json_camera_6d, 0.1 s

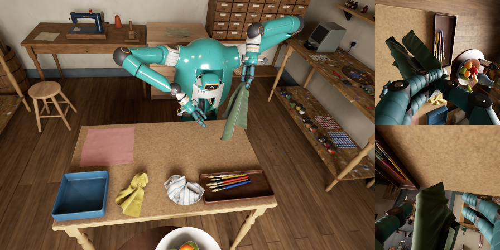R 86 -21 1207, 65 68 33, 3 -46 89, 70, tips 0 -44 146, 12 43 147, -12 43 147. L 277 -189 1036, -10 96 25, 15 26 -95, 0, tips 0 4 145, 12 -2 146, -12 -3 148. Base. Camera 1000, 7 -72 -69
{"right": {"position": [0.086, -0.021, 1.207], "rotation": [-0.755, 0.572, 0.320, 0.031, -0.456, 0.889], "gripper": 0.070, "thumb": [0.000, -0.044, 0.146], "index": [0.012, 0.043, 0.147], "middle": [-0.012, 0.043, 0.147]}, "left": {"position": [0.277, -0.189, 1.036], "rotation": [0.983, 0.057, 0.173, 0.152, 0.265, -0.952], "gripper": 0.000, "thumb": [0.000, 0.004, 0.145], "index": [0.012, -0.002, 0.146], "middle": [-0.012, -0.003, 0.148]}, "base": [0.000, 0.000, 0.000]}

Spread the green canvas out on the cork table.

{"right": {"position": [0.083, -0.027, 1.215], "rotation": [-0.689, 0.601, 0.405, 0.052, -0.517, 0.855], "gripper": 0.058, "thumb": [0.000, -0.038, 0.146], "index": [0.012, 0.037, 0.147], "middle": [-0.012, 0.033, 0.147]}, "left": {"position": [0.277, -0.188, 1.036], "rotation": [0.983, 0.055, 0.173, 0.152, 0.267, -0.952], "gripper": 0.000, "thumb": [0.000, -0.018, 0.132], "index": [0.012, 0.015, 0.137], "middle": [-0.012, 0.017, 0.137]}, "base": [0.000, 0.000, 0.000]}
